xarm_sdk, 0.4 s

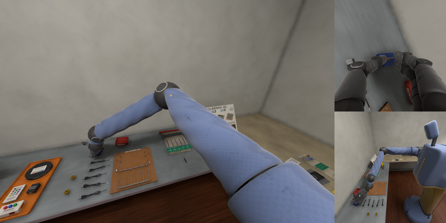R 948 292 862, 68 28 -67, 71 -46 53, 16, tips 0 -20 177, 15 19 178, -15 19 178. Base. Head -16 27. Camera 146 -26 1521, 86 -24 -46, -27 -96 0
arm.set_servo_cartesian([947.8, 291.9, 861.7, 141.8, -31.0, 79.4])
arm.set_gripper_position(91)
arm.move_thumb(0.0, -19.8, 177.0)
arm.move_index(15.2, 18.8, 177.9)
arm.move_middle(-15.2, 19.1, 177.6)
base.move(0.0, 0.0, 0.0)
head.move(-15.8, 26.9)

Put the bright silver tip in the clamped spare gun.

arm.set_servo_cartesian([963.4, 298.4, 849.8, 141.7, -31.1, 79.5])
arm.set_gripper_position(92)
arm.move_index(15.2, 18.9, 177.8)
arm.move_middle(-15.2, 19.0, 177.7)
